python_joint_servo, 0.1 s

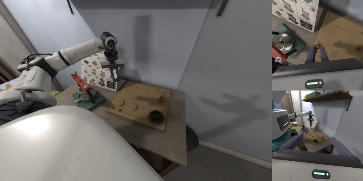R joints 20 51 30 104 -50 97 -35, 376 -294 410, 21 96 -18, 97 -23 -6, 128. L joints 56 82 -44 100 -102 99 68, 421 518 190, 11 14 -98, 81 -59 0, 18. Torso joints 374. Base. Head 43 41. Camera 131 58 551, 55 51 -66, 68 -73 0
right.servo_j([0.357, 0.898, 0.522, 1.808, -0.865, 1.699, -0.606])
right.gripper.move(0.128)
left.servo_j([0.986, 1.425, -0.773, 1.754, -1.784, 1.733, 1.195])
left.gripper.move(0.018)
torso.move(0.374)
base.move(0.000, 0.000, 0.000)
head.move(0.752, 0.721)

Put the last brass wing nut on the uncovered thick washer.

left.servo_j([0.947, 1.627, -0.760, 1.838, -1.654, 1.688, 1.246])
left.gripper.move(0.000)
head.move(0.750, 0.721)
